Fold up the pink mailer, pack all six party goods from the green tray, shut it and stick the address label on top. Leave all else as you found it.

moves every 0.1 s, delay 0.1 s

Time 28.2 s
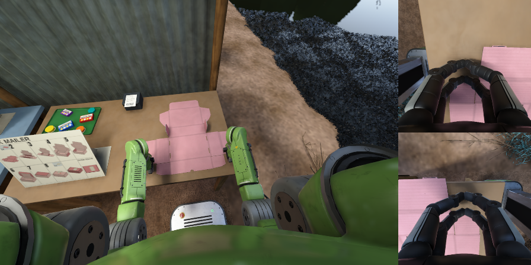C559 R546697328510599501513500401000t518495646i518504646m482505646r482495646e545626250 L427697312489599498487500599000t518505646i518496646m482495646r482505646e447621238

R495510499 L505510500
R493504498 L507504500
R493503497r500535476 L508504499
R493503497 L508503499
R496500498499500503500 L505501499500500497500
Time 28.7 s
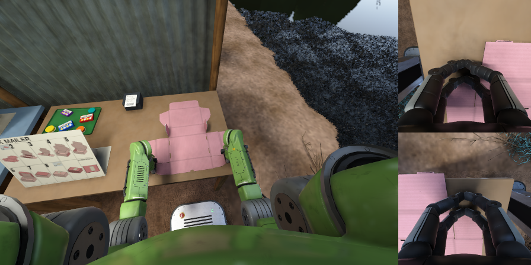C559 R543701328510599502514501401000t518495646i518504646m482504646r482495646e545628251 L429701313490599499486500599000t518505646i518496646m482495646r482505646e446623239

R498497499498500506500 L502498499500500494500
R498493499499500508500 L502493499501500493500
R497488498499500508500 L503488500501500493500
R494484497499500508500 L506484499501500492500
R491481497498500508500 L510481499501500492500
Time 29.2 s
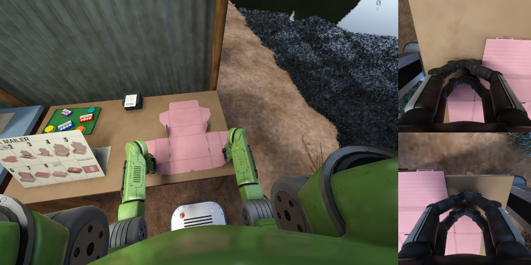C559 R542698327502600501514501401000t518495646i518504646m482505646r482495646e545627250 L430698312498600500486500599000t518505646i518496646m482495646r482505646e447622238

R487481496498500507500 L514481500501500492500
R485483495498500506500 L516484500500500493500
R485489496 L516489500
R489495496 L512494500
R500498498 L502498498
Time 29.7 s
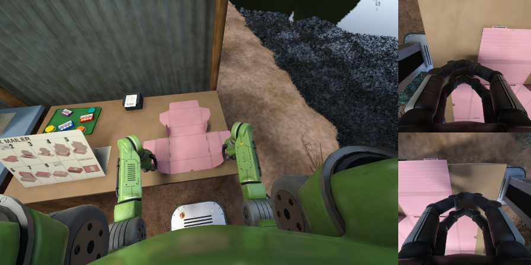C559 R538689328492600500513501401000t518495646i518504646m482505646r482495646e545625251 L434689314507600502486499599000t518505646i518496646m482495646r482505646e447619238

R511503499499500499500 L491503497499500501500
R518515502500500498500 L482516496499500502500
R520526502501500497500 L479526496500500503500
R513522501 L486522497
R501500499500500500500 L500499499500500500500
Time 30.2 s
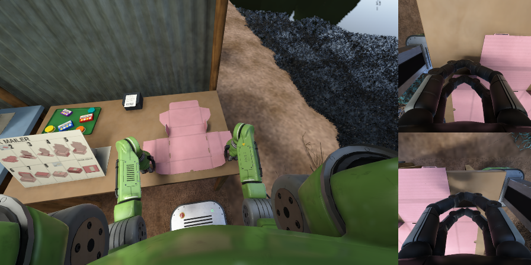C559 R542692327493600499513500401000t518495646i518504646m482505646r482495646e545625251 L431692312507600500487501599000t518505646i518496646m482495646r482505646e447620238

R501501498
hold
hold
hold
hold
hold
